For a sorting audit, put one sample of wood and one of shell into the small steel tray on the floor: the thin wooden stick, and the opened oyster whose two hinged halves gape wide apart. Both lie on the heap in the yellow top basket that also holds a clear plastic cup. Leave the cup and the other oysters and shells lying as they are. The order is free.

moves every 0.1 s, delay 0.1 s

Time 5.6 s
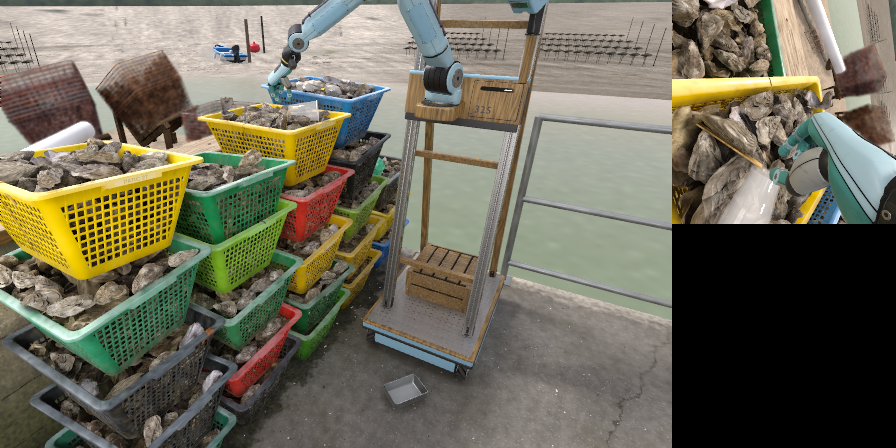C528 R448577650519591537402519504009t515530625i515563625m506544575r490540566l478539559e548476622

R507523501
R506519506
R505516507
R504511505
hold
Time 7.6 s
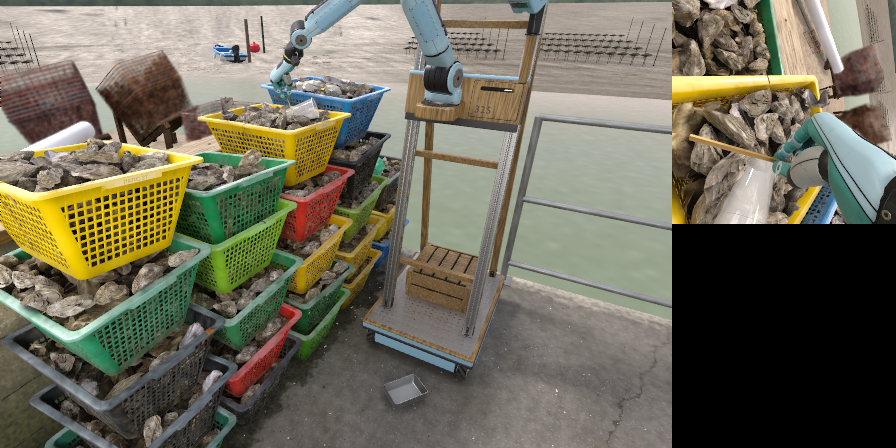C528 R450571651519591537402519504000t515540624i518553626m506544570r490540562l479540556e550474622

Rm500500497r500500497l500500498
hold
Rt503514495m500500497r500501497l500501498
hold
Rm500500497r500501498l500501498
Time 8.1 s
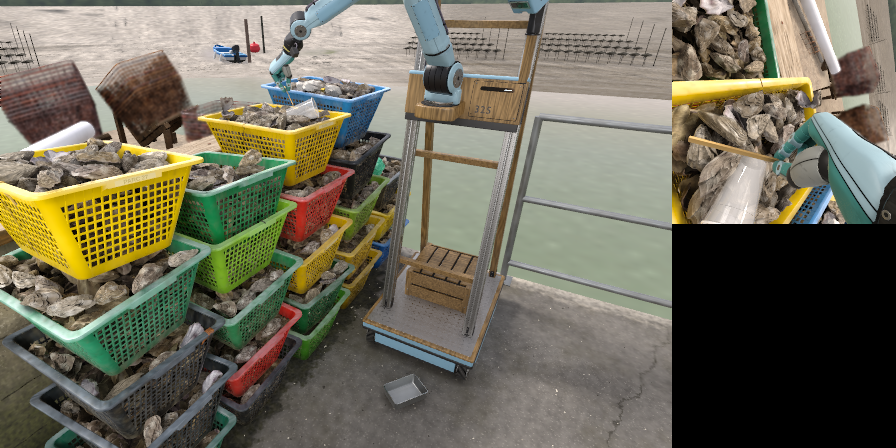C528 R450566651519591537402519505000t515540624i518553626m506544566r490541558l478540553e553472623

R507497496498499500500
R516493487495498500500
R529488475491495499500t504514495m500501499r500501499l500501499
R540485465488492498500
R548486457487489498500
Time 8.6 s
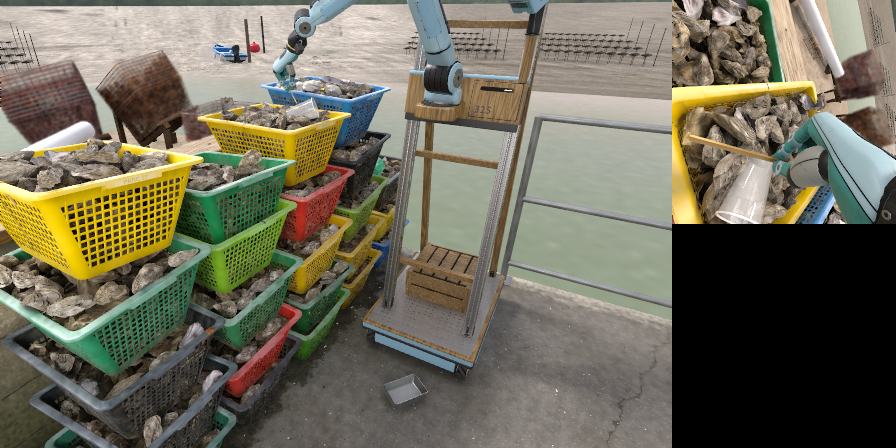C528 R455564646518593532402519500000t515540624i518553626m506544563r490542557l478542552e557469625

R552490453489485497500r499501499
R553497451492483497500
R554504450495480497500
R553512451497480497500
R552519452499479497500
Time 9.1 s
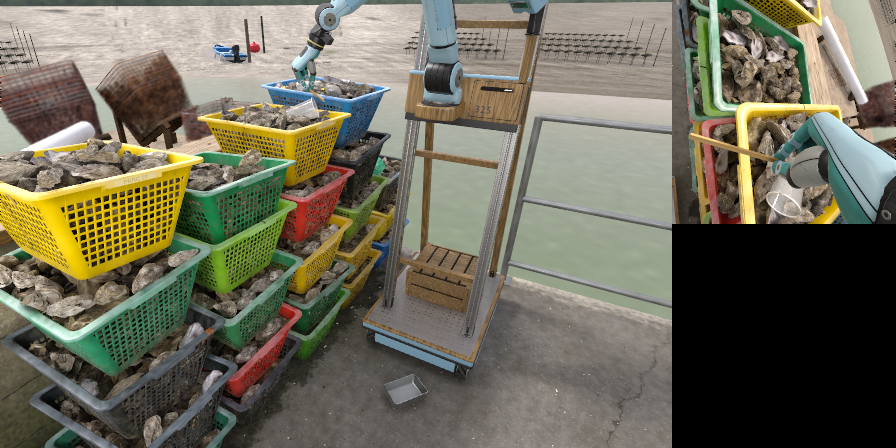C528 R475563626516596524405521476000t515540624i518553626m506545563r490543556l478542551e573459636

R550527454500479497500
R549534457502479498500
R546540459503480498500
R544545462504481499500
R542549464504481499500
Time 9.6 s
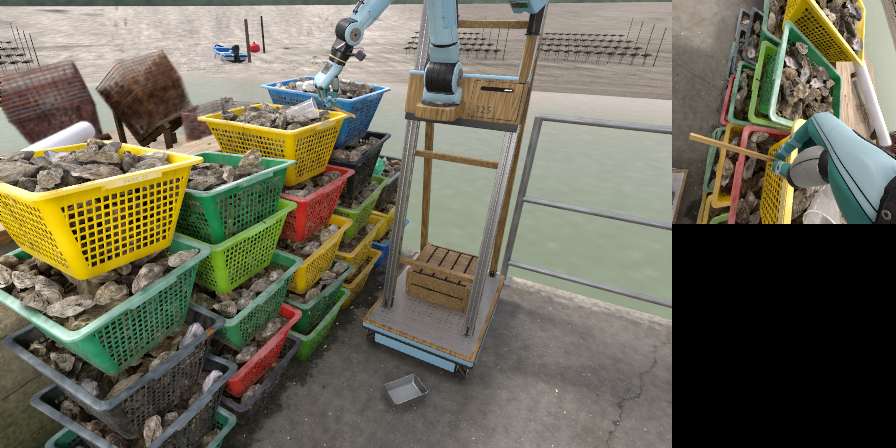C528 R494575608511595530417525451000t515540624i518553626m506545563r490543556l478542551e579458636

R540552467504481499500t505514495
R539555469504481499500
R537557471504481499500
R536558473504482499500
R535559475503482499500
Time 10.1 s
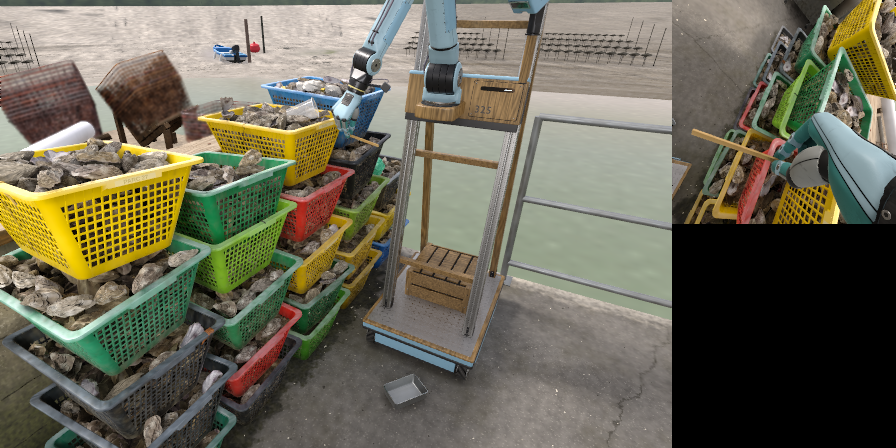C528 R510597595503592538433530432000t516540624i518553626m506545563r490543556l478542551e576463623

R535560476502482499500
R535561477501481499500
R534561477500481498500
R533561478499482498500
R533561479498482497500
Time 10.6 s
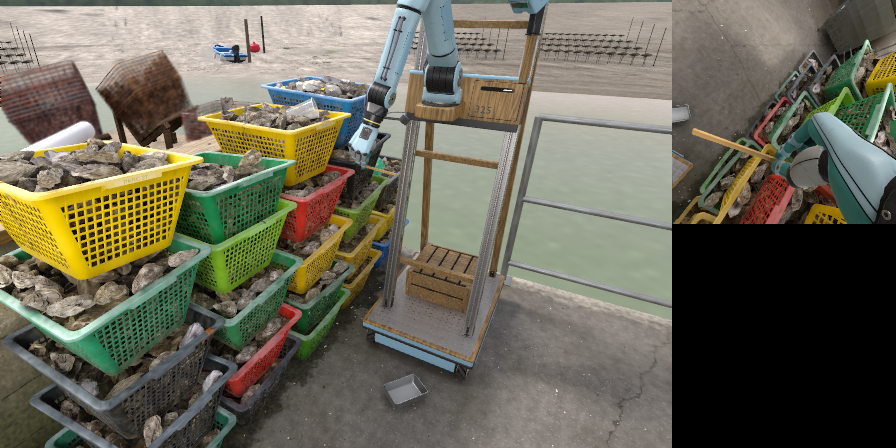C528 R522620586495591541451533419000t516540624i518553626m506545563r490543556l478542551e568475605

R533561481498482496500
R532562481497482496500
R532562482496482496500
R532562482494482495500
R531562483493483495500
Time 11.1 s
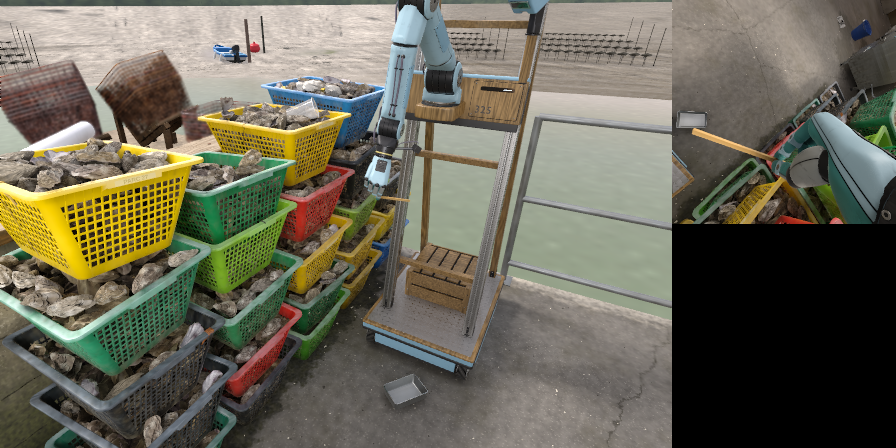C528 R534645577489592537475533409000t516540624i518553626m506545563r490543556l478542551e559494589

R530563484492483495500e469563477
R530563484492483495500e472566479
R530563485491483494500e474569482
R529564486490484494500e476573485
R528565487489484495500e478575488
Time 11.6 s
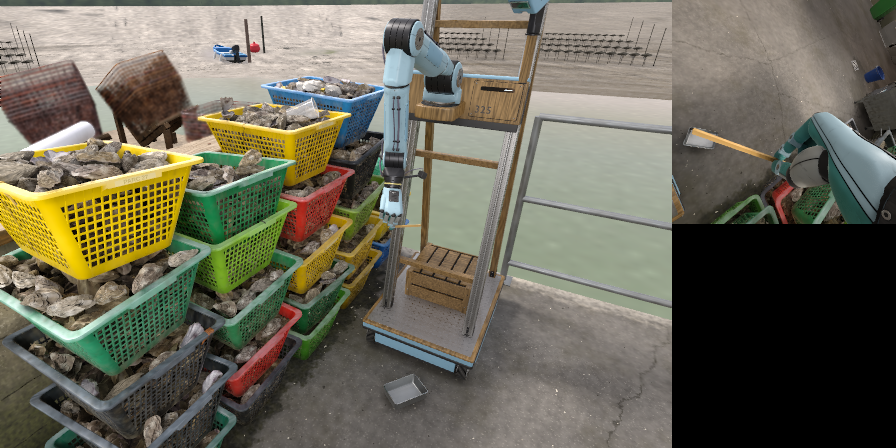C528 R547674569488597523503523403000t516540624i518553626m506545563r490543556l478542551e548519579

R528565488488484496500
R526565490487485496500
R524565491487485496500
R521560493487487497500
R516550495489489498500t505515494
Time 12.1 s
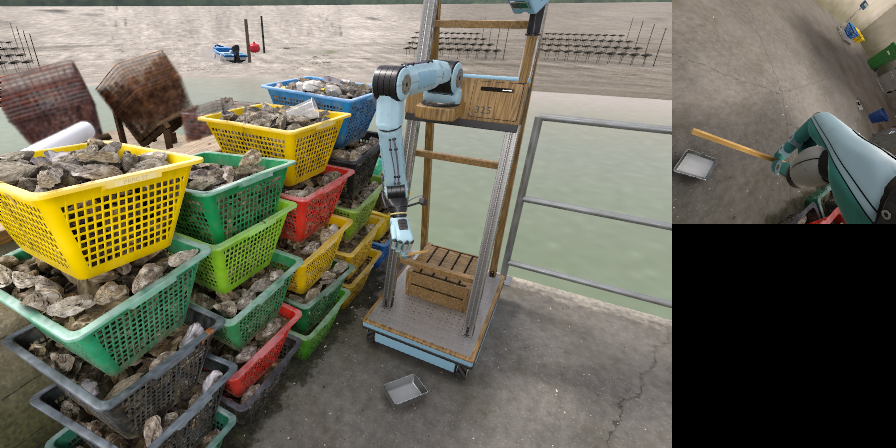C528 R557698564491599507523509403000t516540624i518553626m506545563r490543556l478542551e541551575

R511534497492492499500
R506518499
R503507500
hold
R500500500499500500500
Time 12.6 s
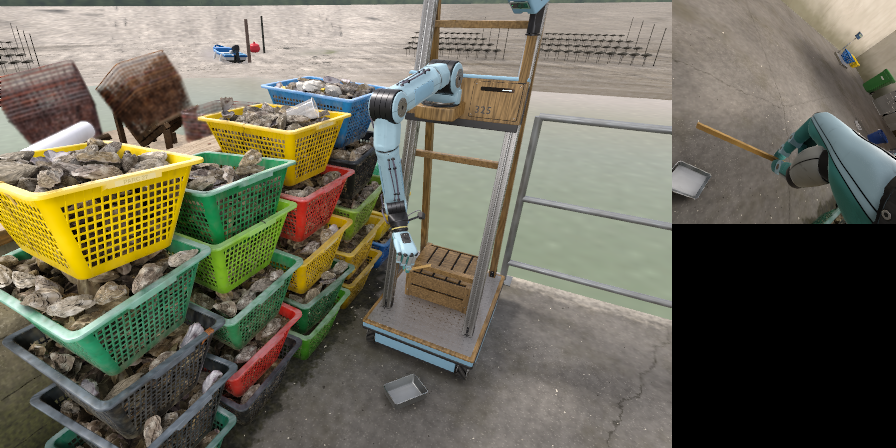C528 R562712562493600495534498406000t517541624i518553626m506545563r490543556l478542551e539568577

R500499500
hold
hold
R500501500
R500505500e500506499
R500511500e500512497
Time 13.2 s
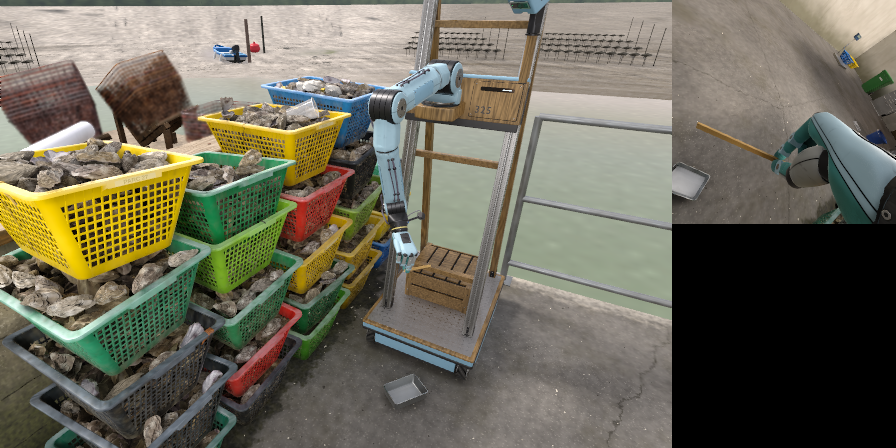C528 R562712562493600495534497406000t517541624i518553626m506545563r490543556l478542551e539569577

R500517500e500518496
R501522500e499523496
R500527500e499528496
R501531500e499532496
R500530500e499531495
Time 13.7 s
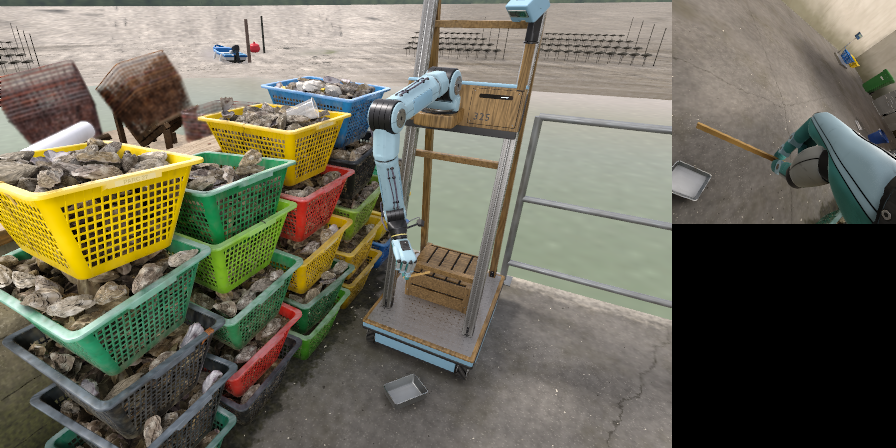C528 R561721561493600495533497406000t517541624i518553626m506545563r490543556l478542551e539576576

R501529500e499530495
R500525500e498527495
R500527501t505513495e498529495
R500527501e498529495
R501527501e498529495
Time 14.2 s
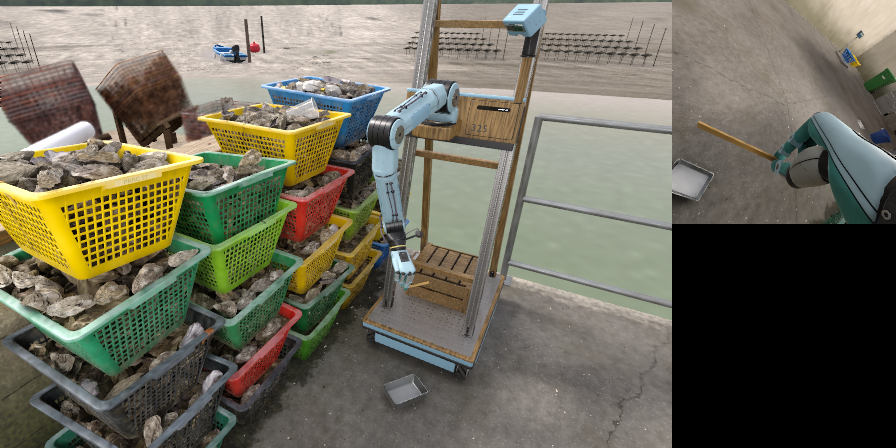C528 R561733561493600495533497406000t517541624i518553626m506545563r490543556l478542551e538588574

R501527500e498529495
R501527500e498529495
R500527500e498529495
R500527501e498529495
R500528501e498530495
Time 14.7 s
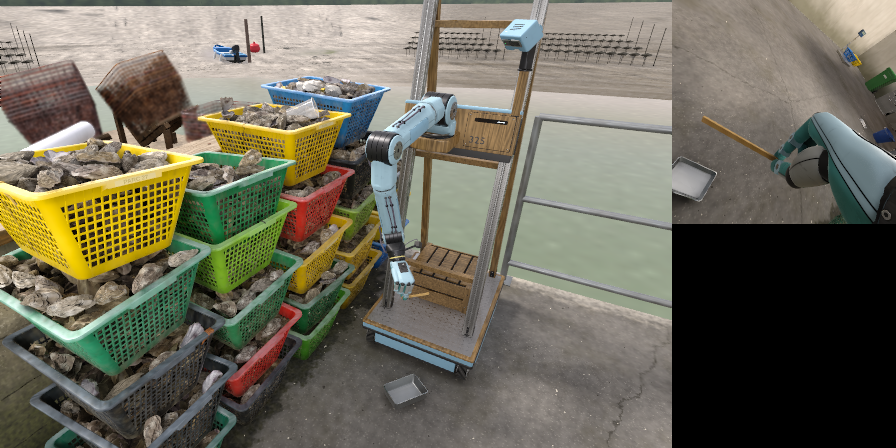C528 R561745561493600495534497406000t518540624i518553626m506545563r490543556l478542551e537601572

R501529500e498531495
R501529500e498531495
R500527500e498529495
R500527501t503514495e498529496
R500525501e498527496
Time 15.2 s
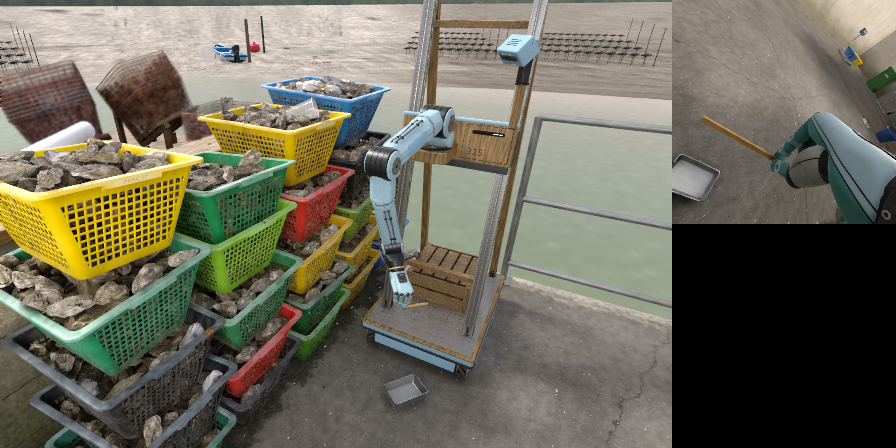C528 R561756561493600495533497406000t518540624i518553626m506545563r490543556l478542551e537613570

R501525501e498527496
R501525500e498527496
R501524500e498527496
R501523501e498526496
R500523501e498526495
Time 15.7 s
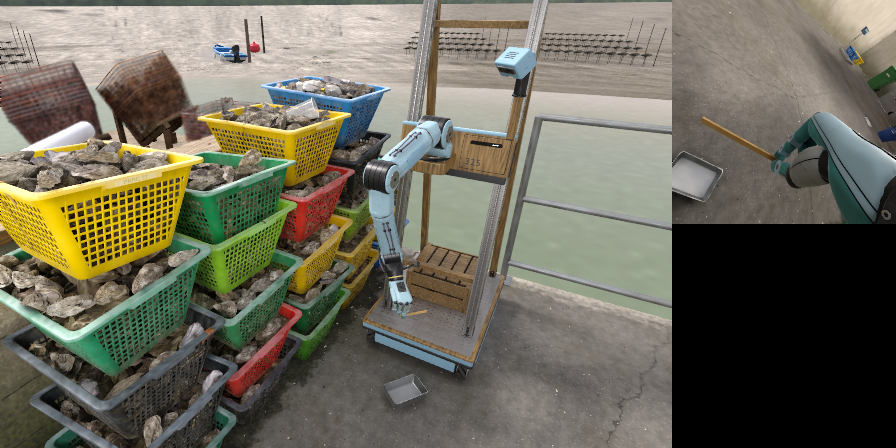C528 R561766561493600495534497406000t517540624i518553626m506545563r490543556l478542551e536624568

R500526501e498528495
R500527500e498529495
R501525501e498528495
R501520501e498523495
R501515501e499517496
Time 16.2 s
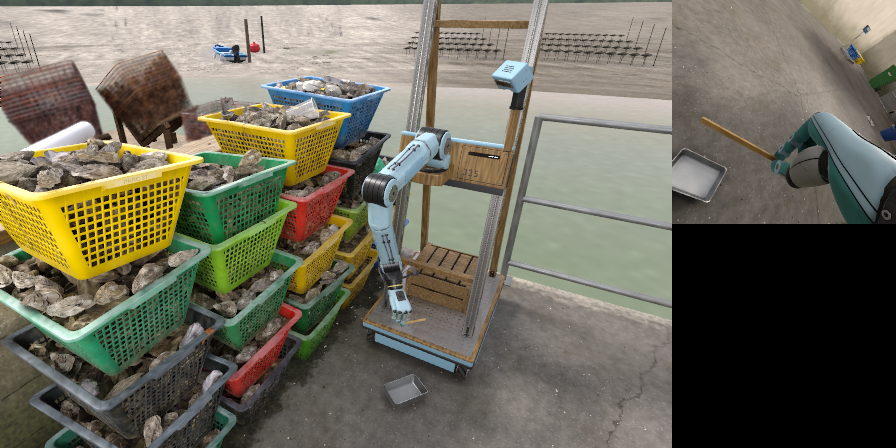C528 R561777561493600495533497406000t517540624i518553626m506545563r490543556l478542551e535635566

R501509501e499511497
Re500505498
hold
hold
hold
R500501500
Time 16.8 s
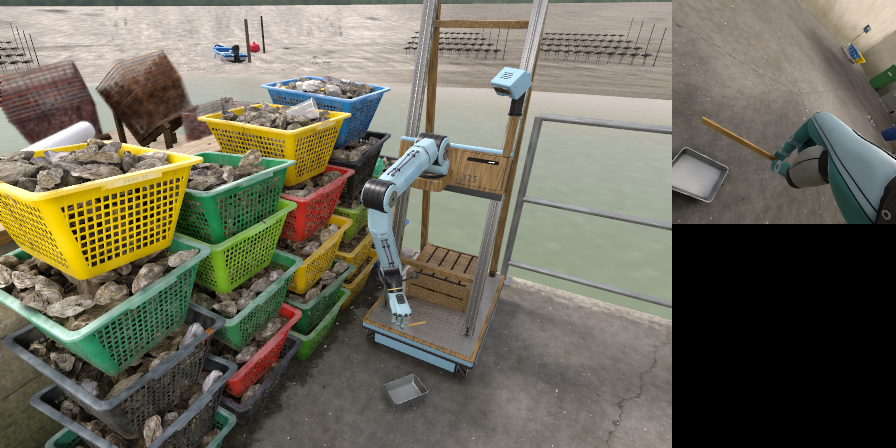C528 R562781562493600495533497406000t517540624i518553626m506545563r490543556l478542551e535640565

R500504500e500504499
R500508500e500509498
R500514500e499515497
R500519500e498521496
R500525500e498527496
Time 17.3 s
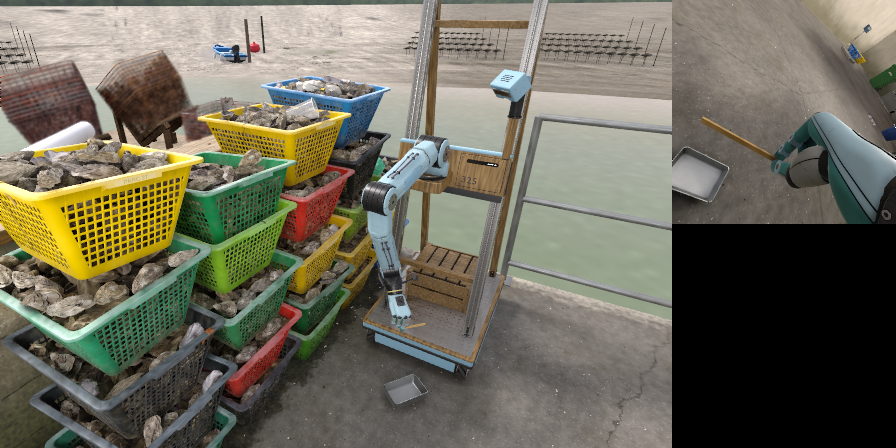C528 R562784561493600495533497406000t517540624i518553626m506545563r490543556l478542551e535643565

R500530500e498532496
R500533500e499535496
R500531500e499533496
R500528500e498531496
R500526500e498529496
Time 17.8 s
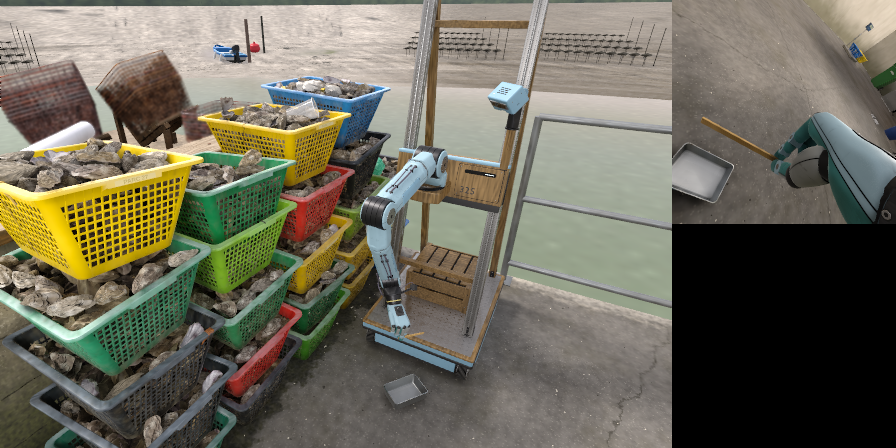C528 R561796561493600495533497406000t517540624i518553626m506545563r490543556l478542551e534655563

R500525500e498528496
R500524501e498527496
R500525501e498528496
R500526500e498528496
R501526500e498528496
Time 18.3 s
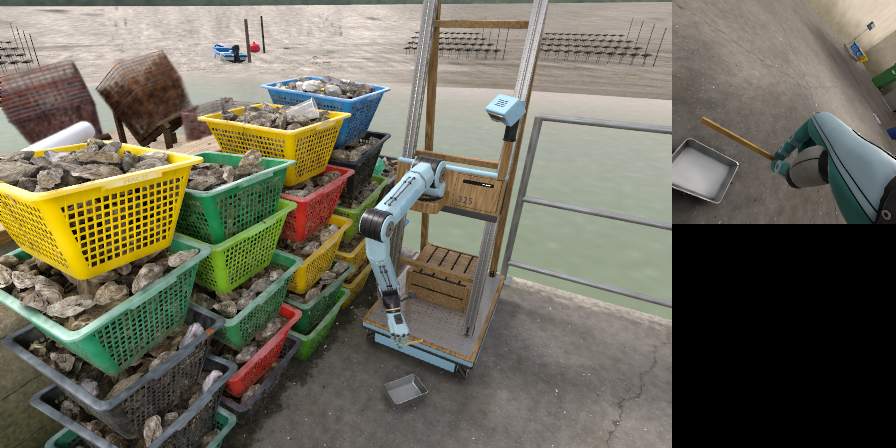C528 R561807561493600495534497406000t517540624i518553626m506545563r490543556l478542551e533666561

R501525500t502513495i501485494e498527496
R501524500e498527496
R500524500e498527496
R500524500e498527495
R500526500e498529495
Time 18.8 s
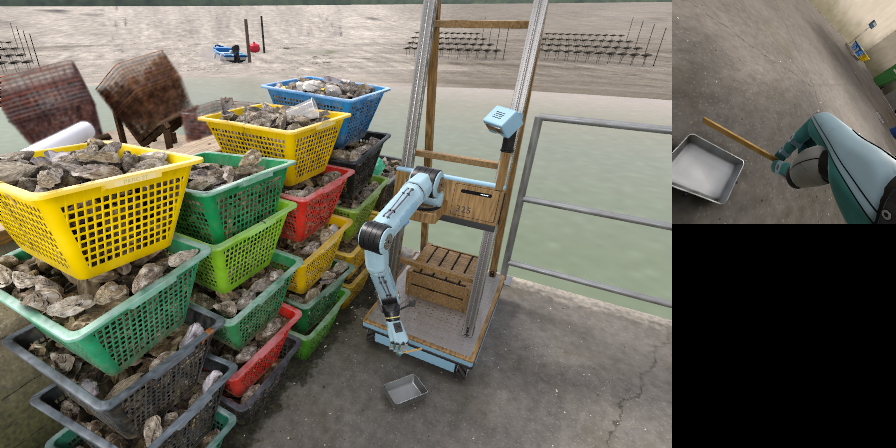C528 R562818561493600495533497406000t516540624i517553626m506545563r490543556l478542551e532678560

R500527501e498530495
R500528501e498531496
R500526501e498529496
R500526500e498529496
R501525500e498528495
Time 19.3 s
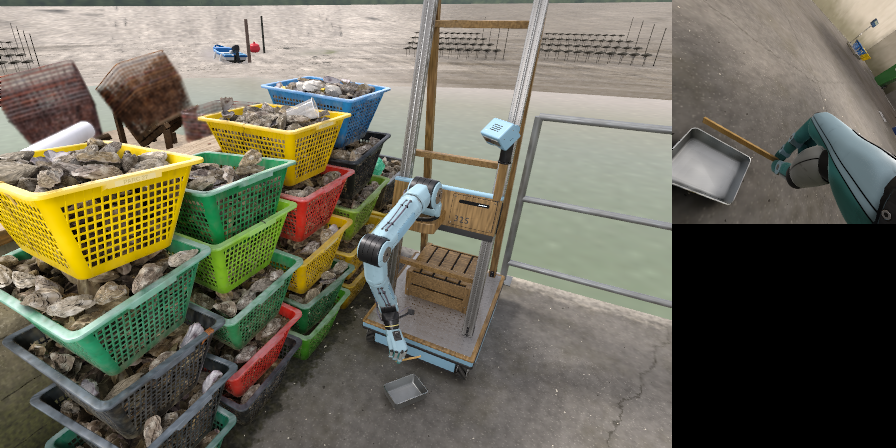C528 R561829561493600495533497406000t516540624i517553626m506545563r490543556l478542551e531690558

R501527501e498531495
R501528501e498532495
R500530501e498533495
R500529500e498533495
R500527500e498531495
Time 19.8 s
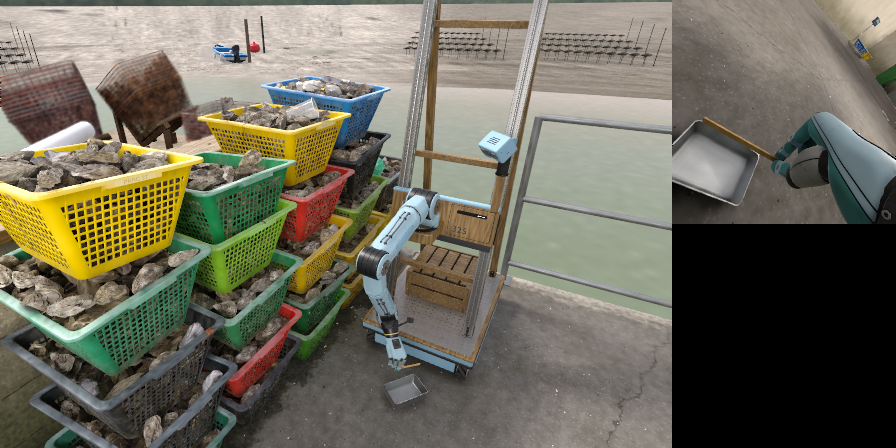C528 R562841561493600495533497406000t516540624i517553626m506545563r490543556l478542551e531702556

R501523500e497527495
R501518501e498521495
R501512501e499515497
hold
hold
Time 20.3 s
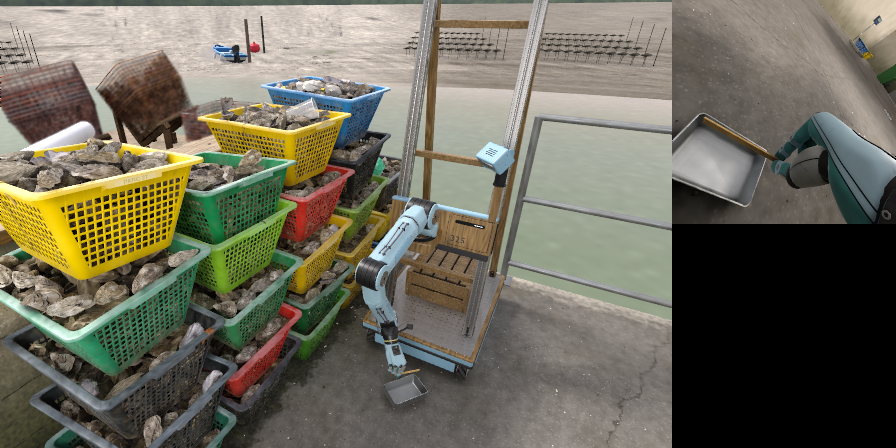C528 R562849562493600495533497406000t516540624i517553626m506545563r490543556l478542551e530713554

hold
hold
R500512501
R500525502501500500500
R499542504501499500500
R499552504501499501500
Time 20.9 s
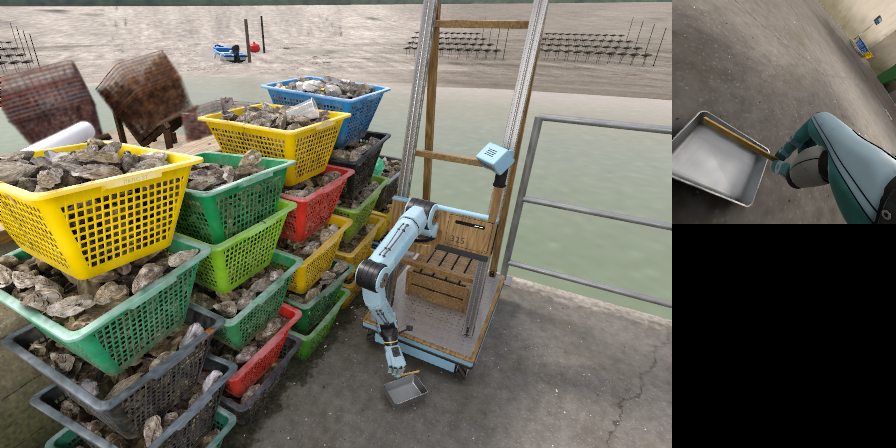C528 R562852562493600495534498406000t516540624i517553626m506545563r490543556l478542551e530716555

R499557505501499501500
R499556504501499501500
R499547503
R500538502
R500529501
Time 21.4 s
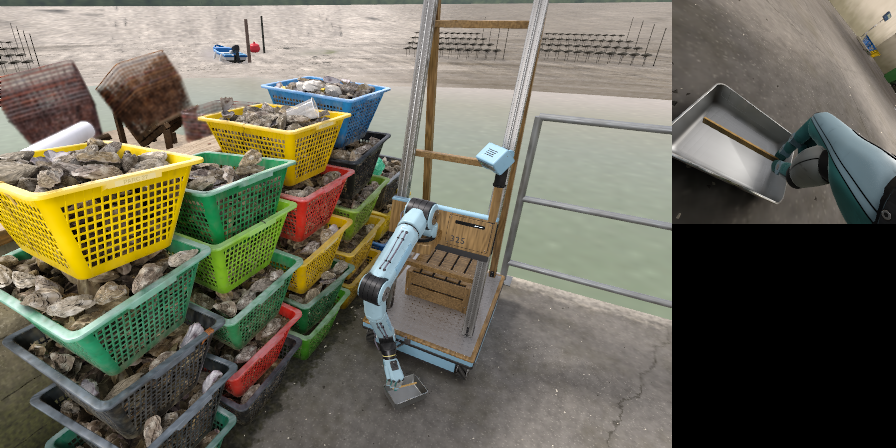C528 R561874564492600497535500406000t516540624i517553626m506545563r490543556l478542551e533735559

R500523501t501510497i501489496
R500515500t500503499i500496499
Rt500499500i500501500
hold
Rt501499500i501501500
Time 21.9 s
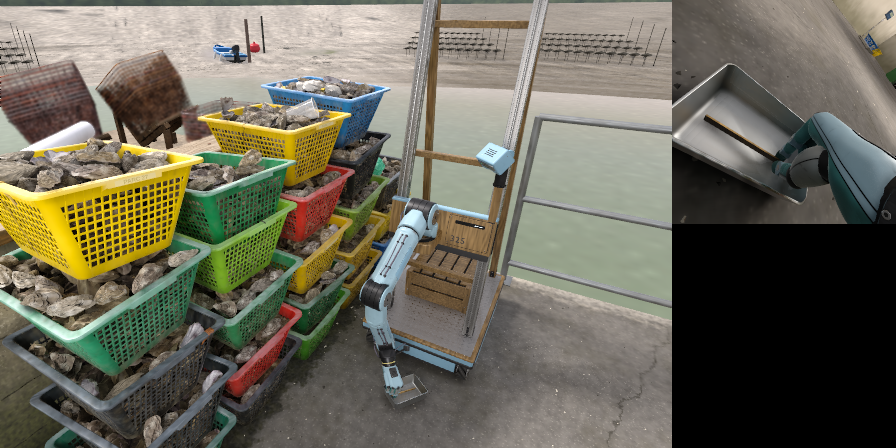C528 R561883564492600497535500406000t515539624i516554626m506545563r490543556l478542551e535743562

Ri500503500
Rt501499499i500506500
Rt500495499i498512499m500499503r500499502l500499502
Rt500494499i498514498m500500506r500499504l500499503
Rt499496500i498508498m500500506r501497505l501498505
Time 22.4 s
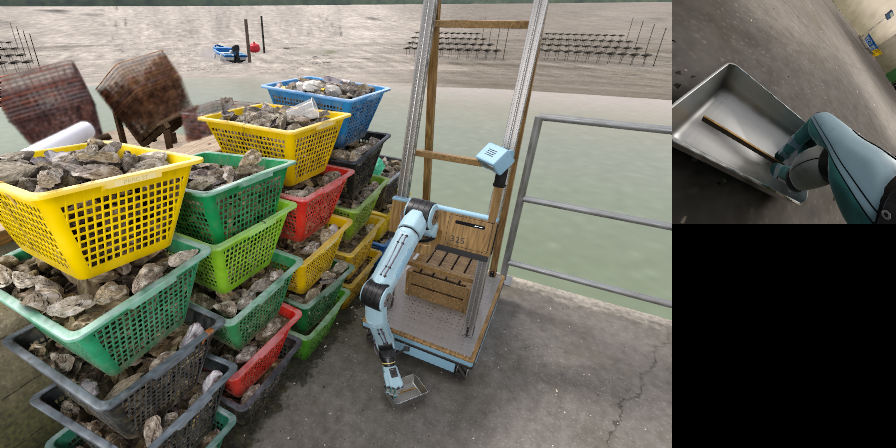C528 R561883564492600497535500406000t516536624i517555627m506544564r490542556l478542551e535743562

Rt499500501i499502500m500500504r500499506l501499503
Ri500497501m500500502r500500504l501498504
Rm500500502r500500504
Rt500501500m500500502r500500502l501499503
R500497500t500498500i500501500m500500502r500500502
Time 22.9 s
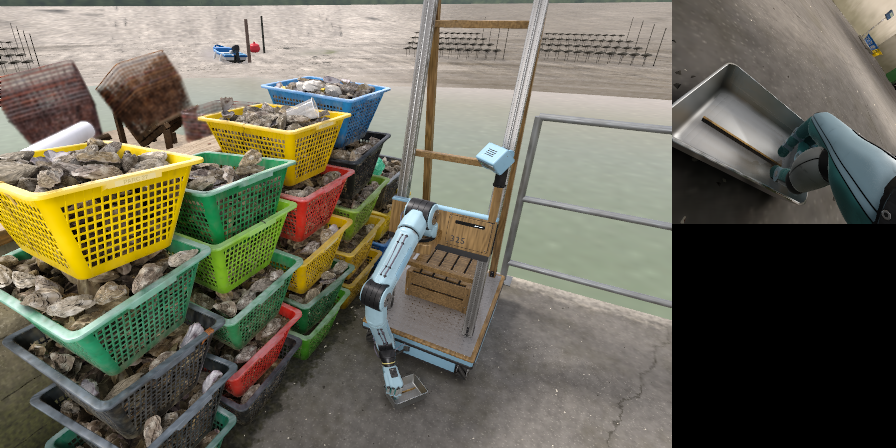C528 R561883564492600497535500406005t515533625i516561625m506544570r490540564l479539558e535743562

R500486500t500496500i499503500m500500502
R500471500t500499500i500501500m500500502r500500501l500500501
R500453500t500497500i499503500m500500502
R500440500t500500499i500501500
R498431500502501499500t500496500i500504500
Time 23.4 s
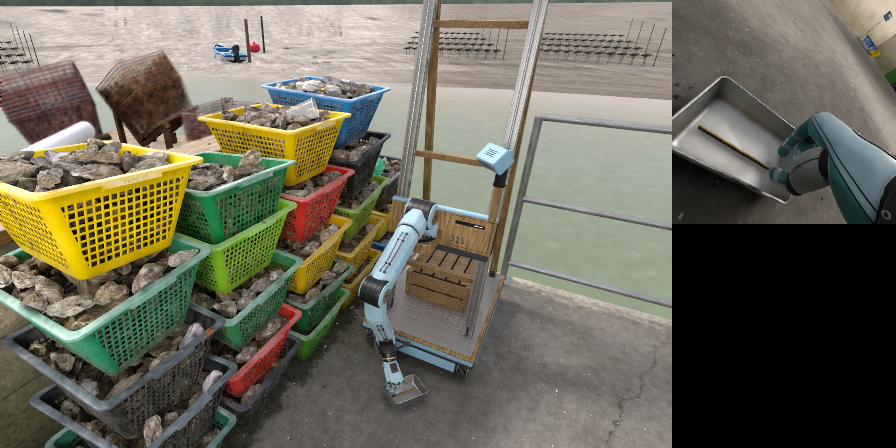C528 R561874564492600496535499406009t515530625i515563625m506544573r490540566l479539560e534737560

R495427501504503499500t500499500i500501500
R490426501506505497500t500496500i500504500
R486426501509508496500t500495500i499505500
R481427501510510496500
R479427501511512496500i500503500
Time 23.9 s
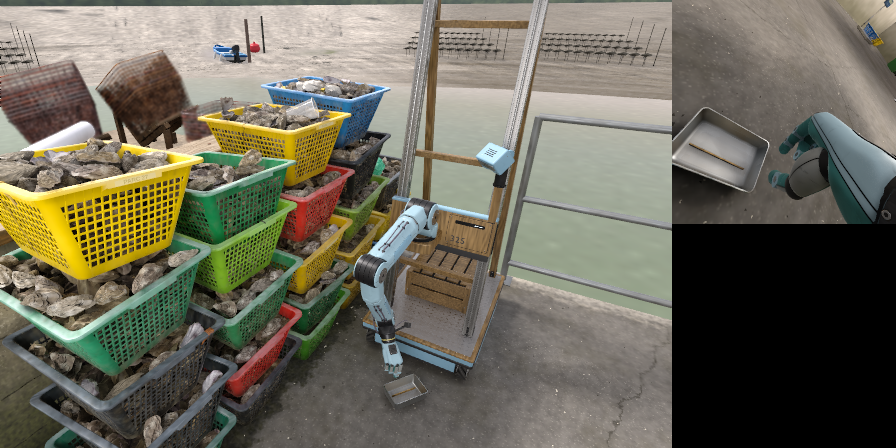C528 R558845564495600504529505404016t515525625i515568625m506544574r490540566l479539560e529709554

R477428502511512497500t500499500
R477428503511513498500
R476429503510513499500
R475429504509514500500
R474429504508514501500
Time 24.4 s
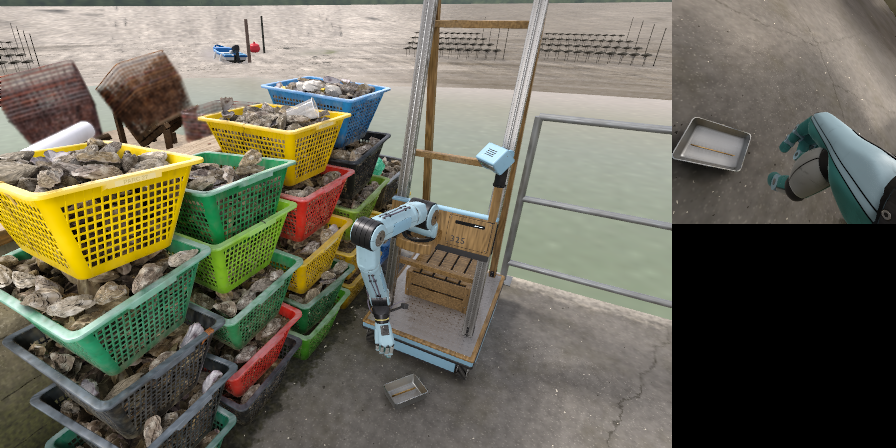C528 R549816566500598519512518402018t515524625i515570625m506544574r490540566l479539560e525673558

R474429505508514502500
R473430506507514503500
R474433506507514503500
R477443505505512503500
R482455504504509502500
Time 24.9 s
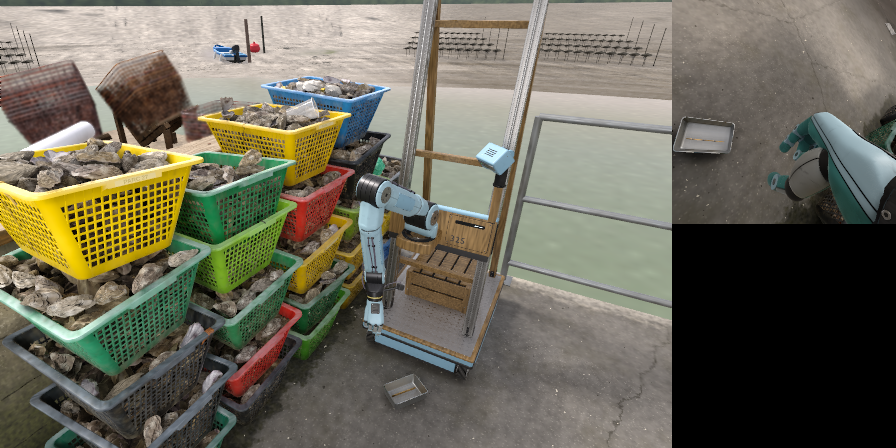C528 R538788568502596528492528404018t515524625i515570625m506544574r490540566l479539560e531639572

R489472503
R495485502502503501500
hold
hold
hold
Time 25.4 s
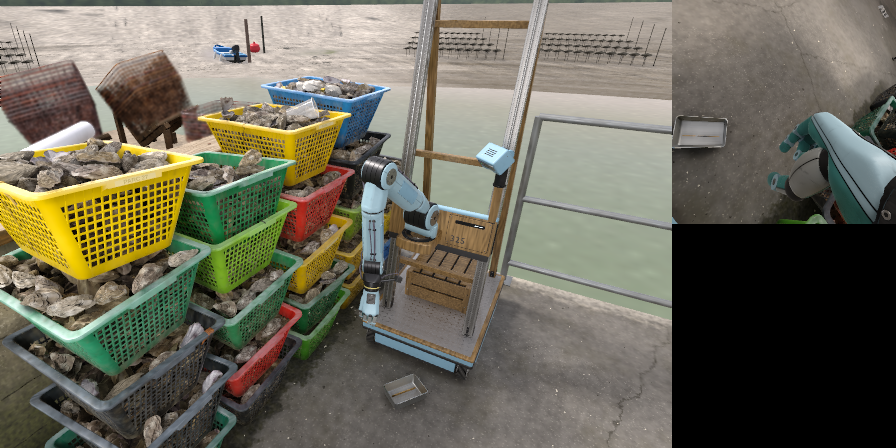C528 R534778569503595531485531406018t515524625i515570625m506544574r490540566l479539560e535626580

hold
hold
R500500500
R499500500
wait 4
R501497500
R501494500e500496502
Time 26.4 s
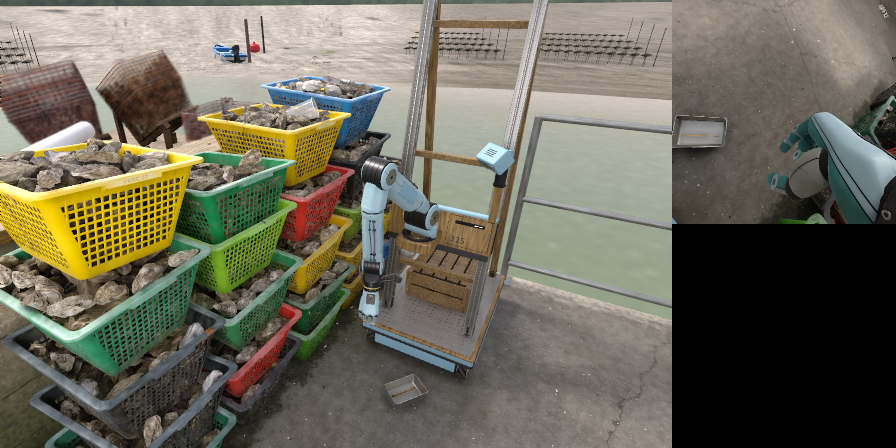C528 R534779569503595531485531406018t515524625i515570625m506544574r490540566l479539560e535626580

R501490501e500492503
R500486501e499487503
R500482501e500483503
R501478500e500479503
R501474501e501475504
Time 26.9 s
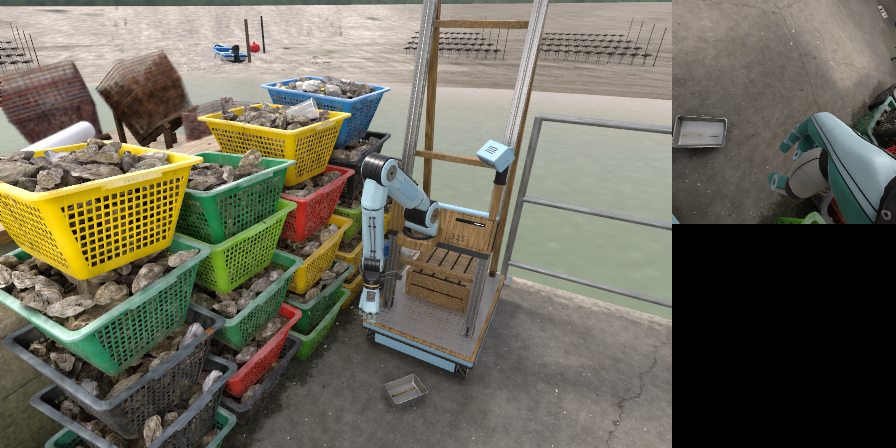C528 R534775569503595531485531406018t515524625i515570625m506544574r490540566l479539560e536622581

R501470501e502471506
R500466501e503468509
R500465500e503467510
R500466500e503468509
R500470500e502471506
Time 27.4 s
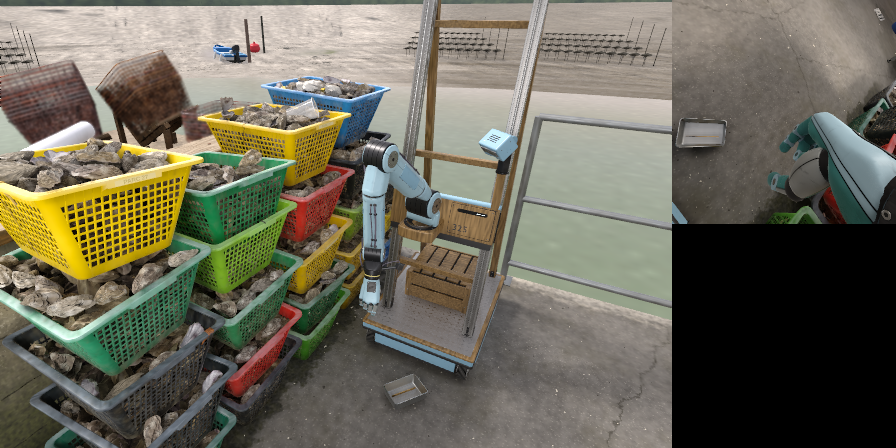C528 R534763569503595531485531406018t515524625i515570625m506544574r490540566l479539560e536610584

R501471500e502473505
R501472500e501473505
R501471501e501473505
R500470501e501472505
R500470501e502471505
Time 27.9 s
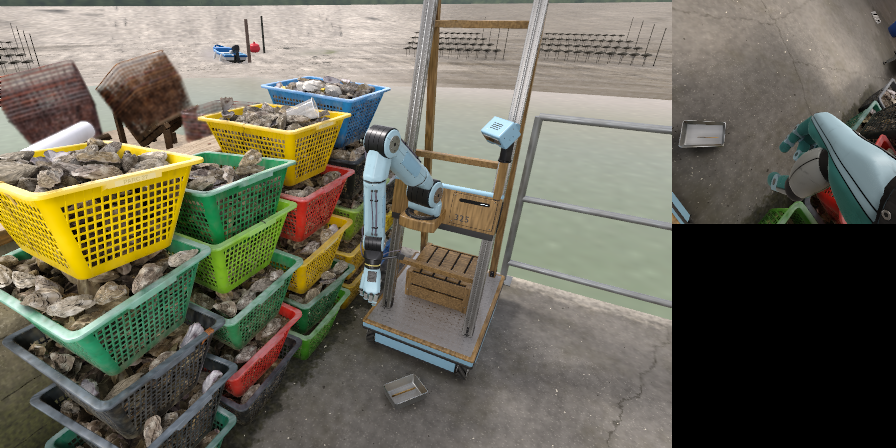C528 R534751569503595531485531406018t515524625i515570625m506544574r490540566l479539560e537599587

R501471501e502473505
R501472500e502474504
R501473500e501474504
R500473500e501475504
R500473501e501475504
